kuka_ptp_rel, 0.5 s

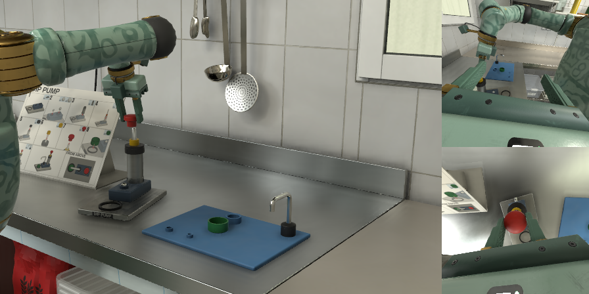R joints 101 20 -101 88 -123 86 33, 543 -61 236, 30 6 -95, 20 -98 0, 40. L joints 37 55 -30 109 -59 73 -95, 399 148 351, -5 -100 -7, -99 6 -12, 110. Torso joints 458. Base. Camera -638 -1153 546, 80 54 -24, 56 -83 1

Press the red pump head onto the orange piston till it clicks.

R: PTP_REL {A1 -0.91, A2 -1.05, A3 -0.10, A4 -2.52, A5 0.10, A6 -0.79, A7 -1.01}
R: GRIP(31.1)
